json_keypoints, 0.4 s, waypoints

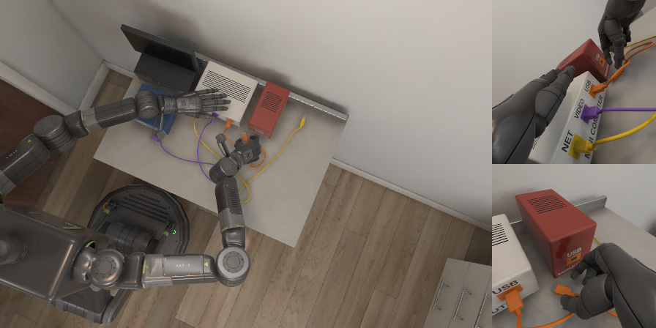R 541 -423 42, 44 30 -85, 56 -83 0, 16, tips 15 25 125, 15 68 125, 6 44 74, -10 40 66, -21 39 60. L 582 -249 68, 26 -34 -91, -38 83 -42, 29, tips 55 -104 75, 26 -143 97, 4 -153 102, -18 -145 97, -40 -123 85. Base. Camera 271 -523 1363, 14 5 -99, 35 -94 0
{"right": {"points": [488.9, -458.2, 143.8, 531.1, -407.7, 41.8, 551.4, -437.6, 41.8], "thumb": [15.3, 24.7, 124.6], "index": [15.2, 68.2, 125.1], "middle": [6.2, 43.6, 74.4], "ring": [-9.6, 40.3, 66.2], "little": [-21.3, 39.2, 59.5]}, "left": {"points": [551.4, -208.9, 177.0, 573.2, -228.9, 58.1, 591.8, -269.8, 78.6], "thumb": [55.4, -103.7, 74.5], "index": [26.4, -142.8, 97.3], "middle": [4.5, -153.3, 101.7], "ring": [-18.2, -145.4, 97.4], "little": [-39.8, -123.0, 85.1]}, "base": [0.0, 0.0, 0.000]}

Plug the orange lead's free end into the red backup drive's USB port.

{"right": {"points": [497.8, -451.7, 116.7, 540.7, -400.9, 15.2, 561.0, -430.6, 15.3], "thumb": [15.3, 24.8, 124.6], "index": [14.9, 69.0, 125.4], "middle": [6.1, 43.9, 74.4], "ring": [-9.6, 40.3, 66.4], "little": [-21.3, 39.6, 58.8]}, "left": {"points": [551.3, -209.1, 177.0, 573.0, -229.0, 58.1, 591.7, -270.0, 78.7], "thumb": [55.4, -103.3, 75.0], "index": [26.3, -142.9, 97.2], "middle": [4.5, -153.8, 101.9], "ring": [-18.4, -145.0, 97.6]}}
